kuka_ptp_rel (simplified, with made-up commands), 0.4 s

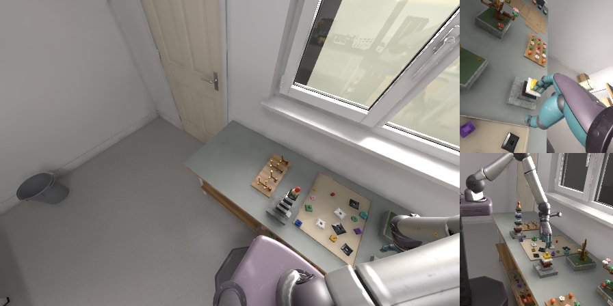R joints 32 54 5 98 109 -43 -44, 438 -324 156, -1 1 -100, -26 -97 0, 61, tips 15 9 124, 24 85 125, 7 85 125, -10 40 66, -22 39 59. Torso joints 776. Base. Camera 1 197 933, 47 37 -80, 61 -79 0

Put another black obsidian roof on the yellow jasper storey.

PTP_REL {A1 -8.73, A2 9.04, A3 4.15, A4 -10.17, A5 12.48, A6 -12.24, A7 11.84}
GRIP(61.1)
SET_torso({t1 -0.9})
